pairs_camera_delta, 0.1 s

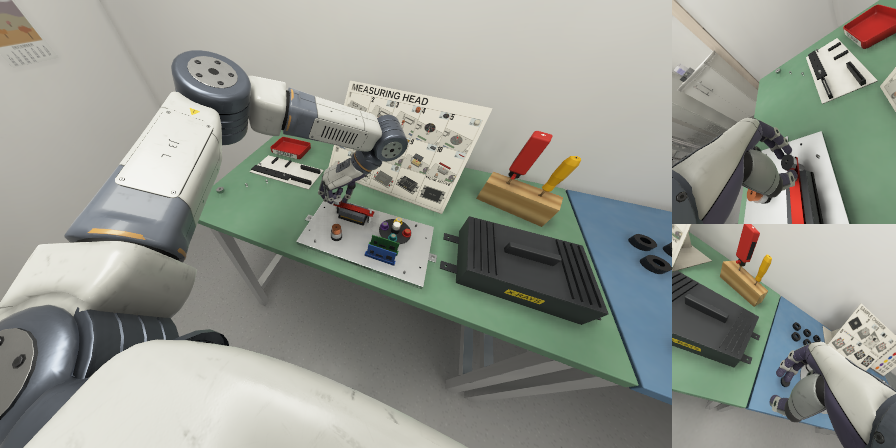R 554 162 282, 0 66 76, 57 -62 54, 28, tips 15 26 125, 24 68 125, 7 68 125, -10 40 66, -21 40 59. L 6 -74 638, 0 65 76, 99 8 -6, 23, tips 15 -28 125, 23 -66 125, 6 -66 125, -10 -40 66, -21 -39 60. Base. Head 23 49. Camera 507, 0 -66 -76

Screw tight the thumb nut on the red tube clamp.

R: position x=-1 y=+0 z=+0 grip=+1 thumb thumb_x=+0 thumb_y=+0 thumb_z=+0 index index_x=+0 index_y=+0 index_z=+0 middle middle_x=+0 middle_y=+0 middle_z=+0 little little_x=+0 little_y=+0 little_z=+0 | L: position x=+0 y=+0 z=+0 rotation rx=-0.6 ry=-2.0 rz=-2.3 grip=-19 thumb thumb_x=+1 thumb_y=-9 thumb_z=-2 index index_x=+0 index_y=+7 index_z=-1 middle middle_x=+0 middle_y=+6 middle_z=-1 ring ring_x=+0 ring_y=-1 ring_z=-2 little little_x=+0 little_y=+0 little_z=-1 | head pan=-0.2 tilt=+0.0
